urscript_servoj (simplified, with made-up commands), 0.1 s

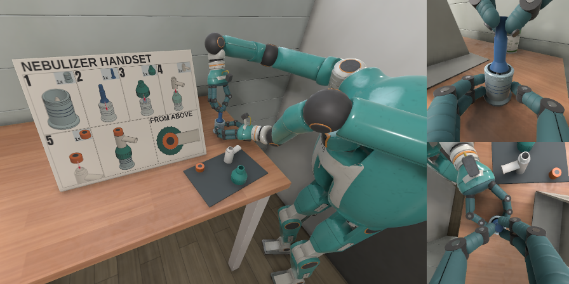R joints 75 67 -47 83 109 -99 6, 482 -260 117, -14 35 -93, 87 49 5, 3, tips 0 -11 145, 12 8 147, -12 9 147. L joints 116 -1 -120 91 6 -64 -129, 474 -251 26, 77 -58 -25, -60 -80 0, 37, tips 0 28 145, 12 -27 146, -12 -26 146. Torso joints 481. Base. Camera 606 421 520, -12 -75 -65, -99 10 7
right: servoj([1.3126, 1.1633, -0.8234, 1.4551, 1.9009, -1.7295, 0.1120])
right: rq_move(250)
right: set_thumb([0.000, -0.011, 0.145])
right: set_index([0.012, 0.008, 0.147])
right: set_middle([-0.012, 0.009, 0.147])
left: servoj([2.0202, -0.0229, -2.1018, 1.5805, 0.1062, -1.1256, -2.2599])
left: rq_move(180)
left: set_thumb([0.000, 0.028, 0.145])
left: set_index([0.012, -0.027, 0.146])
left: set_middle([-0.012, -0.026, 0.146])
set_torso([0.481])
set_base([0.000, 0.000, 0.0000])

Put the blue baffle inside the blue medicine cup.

right: servoj([1.2818, 1.1587, -0.8262, 1.4647, 1.8864, -1.7023, 0.1034])
right: rq_move(255)
right: set_thumb([0.000, -0.003, 0.142])
right: set_index([0.012, 0.003, 0.144])
right: set_middle([-0.012, 0.002, 0.144])
left: rq_move(210)
left: set_thumb([0.000, 0.019, 0.143])
left: set_index([0.012, -0.020, 0.145])
left: set_middle([-0.012, -0.019, 0.145])
